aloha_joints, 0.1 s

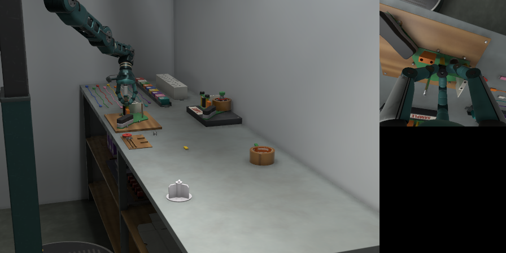R joints -51 53 21 -16 -111 -25, 395 352 896, 0 0 -100, 25 97 0, 19, tips 0 -18 152, 15 8 152, -16 9 153. Torso joints 776. Base. Camera -117 -2298 1526, 29 92 -27, 95 -30 0
[-0.898, 0.925, 0.370, -0.278, -1.935, -0.430, 0.13, 0.000, -0.018, 0.152, 0.015, 0.008, 0.152, -0.016, 0.009, 0.153, 0.776, 0.000, 0.000, 0.000]

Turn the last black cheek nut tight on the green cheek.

[-0.915, 0.839, 0.560, -0.372, -1.992, -0.597, 0.12, 0.000, -0.019, 0.152, 0.016, 0.008, 0.152, -0.017, 0.009, 0.153, 0.776, 0.000, 0.000, 0.000]
